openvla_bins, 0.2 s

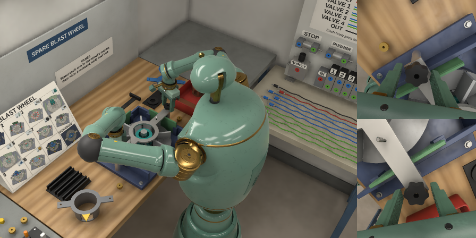R -50 -62 2003, -5 73 68, -61 -56 56, 49. L -261 142 1771, -5 73 69, -19 -68 71, 49. Base. Camera 1438, 5 -73 -69

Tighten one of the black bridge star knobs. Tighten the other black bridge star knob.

128 128 128 128 128 128 114 128 128 128 128 127 127 115 128 128 128
